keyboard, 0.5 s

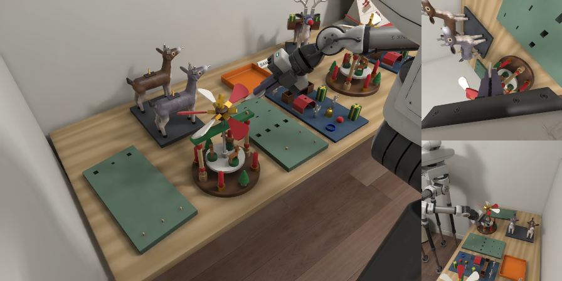R 114 482 720, -72 69 11, 69 72 -7, 3. Base. Camera 679, -3 67 74, 100 4 0

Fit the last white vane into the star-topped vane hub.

> d17 r22 s48 i11 q13 j11 x3
